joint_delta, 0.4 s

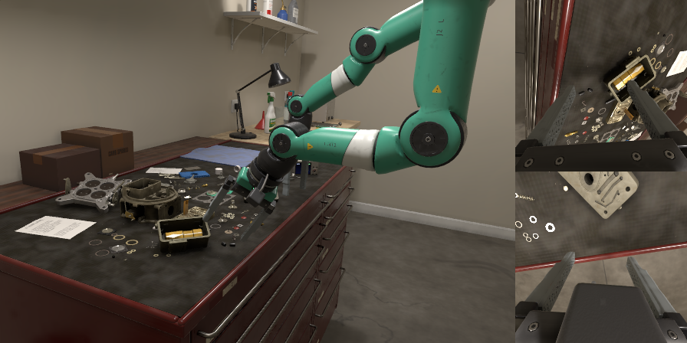R joints -9 53 2 0 -55 9, 430 -128 62, 0 0 -100, 0 -100 0, 80. L joints 8 -9 97 1 -55 -61, 355 246 78, 55 7 -83, 65 58 48, 80. Torso joints 627. Base. Camera -169 815 406, 60 -76 -26, -78 -63 4

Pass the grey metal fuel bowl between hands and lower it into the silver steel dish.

R500500500500499500500 L539626374504509054500
